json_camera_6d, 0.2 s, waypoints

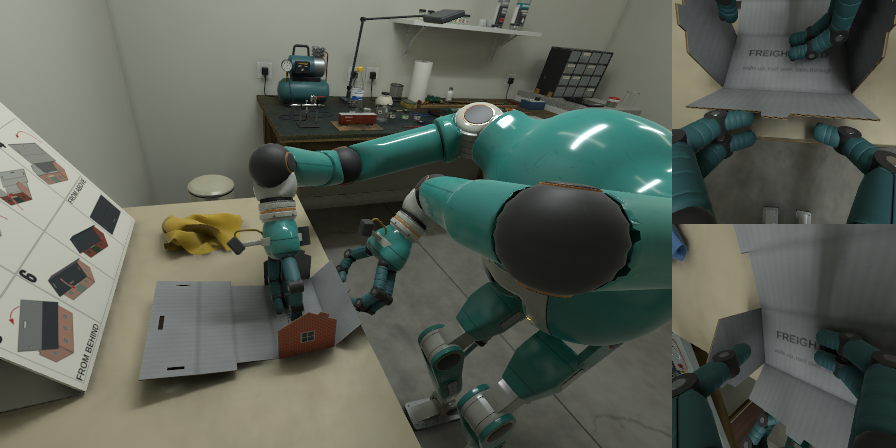R -73 140 533, 12 99 1, -35 3 94, 63, tips 0 -42 142, 12 39 142, -12 38 142. L 19 126 594, -65 75 11, -36 -44 82, 53, tips 0 35 132, 12 -35 134, -12 -34 134. Base. Camera 1245, 9 -84 -54
{"right": {"position": [-0.073, 0.140, 0.533], "rotation": [-0.930, 0.120, -0.347, -0.346, 0.032, 0.938], "gripper": 0.063, "thumb": [0.000, -0.042, 0.142], "index": [0.012, 0.039, 0.142], "middle": [-0.012, 0.038, 0.142]}, "left": {"position": [0.019, 0.126, 0.594], "rotation": [-0.667, -0.494, -0.558, -0.362, -0.440, 0.822], "gripper": 0.053, "thumb": [0.000, 0.035, 0.132], "index": [0.012, -0.035, 0.134], "middle": [-0.012, -0.034, 0.134]}, "base": [0.000, 0.000, 0.000]}

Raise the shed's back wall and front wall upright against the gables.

{"right": {"position": [-0.073, 0.143, 0.535], "rotation": [-0.931, 0.125, -0.343, -0.342, 0.033, 0.939], "gripper": 0.066, "thumb": [0.000, -0.042, 0.142], "index": [0.012, 0.042, 0.143], "middle": [-0.012, 0.043, 0.143]}, "left": {"position": [0.003, 0.120, 0.583], "rotation": [-0.668, -0.495, -0.556, -0.359, -0.440, 0.823], "gripper": 0.052, "thumb": [0.000, 0.035, 0.133], "index": [0.012, -0.035, 0.134], "middle": [-0.012, -0.034, 0.135]}, "base": [0.000, 0.000, 0.000]}
